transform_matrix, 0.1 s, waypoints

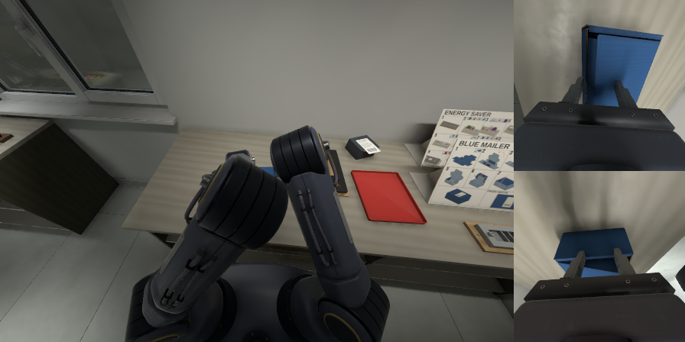R 512 -101 894, 0 40 -92, -100 -1 0, 54. L 464 55 917, 27 0 -96, 96 1 27, 58. Base. Head 0 50. Camera 49 0 1515, 64 0 -77, 0 -100 0
right matrix: 0.014 -1.000 -0.003 0.512 -0.918 -0.014 0.396 -0.101 -0.396 -0.002 -0.918 0.894; gripper: 0.054
left matrix: -0.008 0.962 0.274 0.464 1.000 0.007 0.005 0.055 0.003 0.274 -0.962 0.917; gripper: 0.058
base: 0.000 0.000 0.000
head: 0.000 0.874

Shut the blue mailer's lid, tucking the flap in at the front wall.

right matrix: 0.015 -1.000 -0.001 0.518 -0.921 -0.014 0.390 -0.144 -0.390 -0.005 -0.921 0.940
left matrix: -0.008 1.000 0.015 0.461 1.000 0.008 0.001 0.055 0.001 0.016 -1.000 0.903
head: 0.012 0.869
